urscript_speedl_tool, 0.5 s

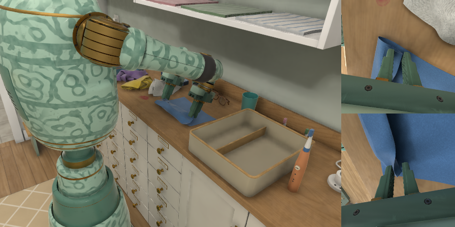R 115 566 996, -35 91 -24, 74 42 53, 16. L -7 571 1176, -34 91 -25, 74 42 52, 16. Base. Camera 600, 2 49 87, 100 -3 0

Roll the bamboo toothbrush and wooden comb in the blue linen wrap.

speedl(in_tool([0.000, -0.003, -0.060, -0.04, 0.00, 0.00]), a=5) # right
rq_move(218) # right
speedl(in_tool([-0.001, -0.003, -0.058, -0.03, 0.01, -0.01]), a=5) # left
rq_move(211) # left
set_base([0.000, 0.000, 0.000])
